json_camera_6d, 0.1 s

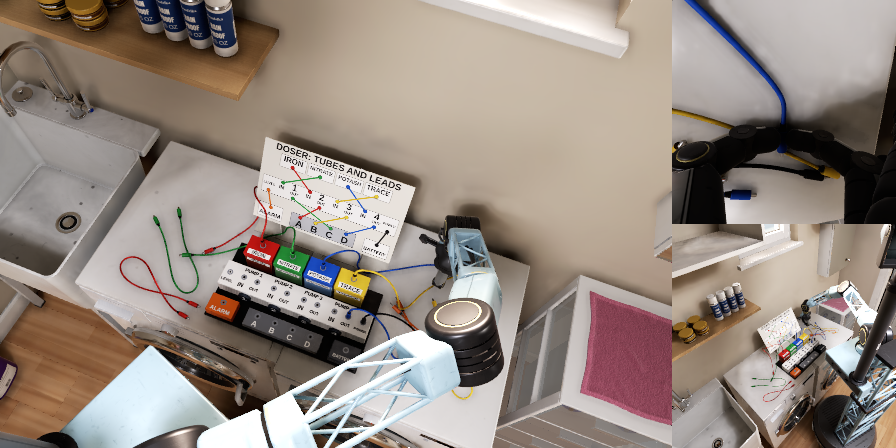R 332 140 1531, 7 44 90, 56 -76 33, 4, tips 0 -16 158, 30 118 162, 0 12 159, -30 118 162. Base. Camera 1401, 5 -48 -88
{"arm": {"position": [0.332, 0.140, 1.531], "rotation": [-0.826, -0.481, 0.295, 0.560, -0.761, 0.328], "gripper": 0.004, "thumb": [0.000, -0.016, 0.158], "index": [0.030, 0.118, 0.162], "middle": [0.000, 0.012, 0.159], "ring": [-0.030, 0.118, 0.162]}, "base": [0.000, 0.000, 0.000]}

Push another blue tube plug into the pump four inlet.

{"arm": {"position": [0.332, 0.140, 1.531], "rotation": [-0.826, -0.481, 0.295, 0.560, -0.761, 0.327], "gripper": 0.000, "thumb": [0.000, -0.001, 0.148], "index": [0.030, 0.110, 0.168], "middle": [0.000, -0.011, 0.145], "ring": [-0.030, 0.110, 0.168]}, "base": [0.000, 0.000, 0.000]}
